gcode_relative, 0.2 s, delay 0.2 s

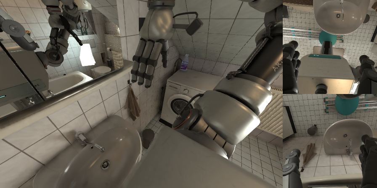R 243 -330 1429, 0 0 -100, 0 100 0, 126, tips 0 -75 145, 23 74 147, 0 74 147, -23 74 147. L 335 -24 1534, 0 0 -100, 0 -100 0, 126, tips 0 76 145, 23 -74 147, 0 -74 147, -23 -74 147. Base. Head -53 37. Camera 102 -70 1557, 48 -64 -60, -80 -60 0

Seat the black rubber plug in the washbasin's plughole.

T1 G91 G1 X0.0 Y0.0 Z-20.2
T2 G91 G1 X0.6 Y-0.7 Z-20.2
